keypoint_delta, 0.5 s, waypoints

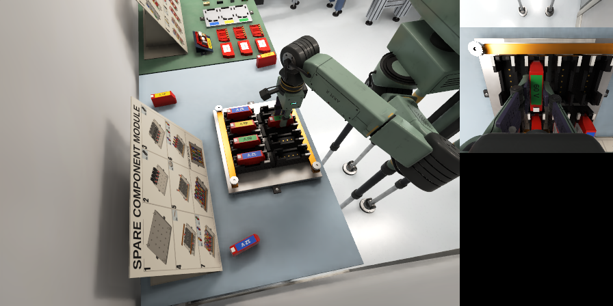R 158 645 490, 0 100 0, 18 0 -98, 21. Base. Camera 1596, -1 87 49, 100 2 0

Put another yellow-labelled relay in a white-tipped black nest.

R500500500497500515503500485 B500500500
